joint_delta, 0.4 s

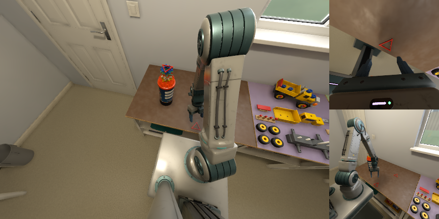R joints -29 32 -17 134 0 35 -26, 338 33 867, -29 -23 -93, 63 -78 0, 73. Torso joints 545. Base. Camera -13 166 1538, 47 12 -87, 24 -97 0

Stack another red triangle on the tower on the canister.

R569622532494557403510500 B500500500
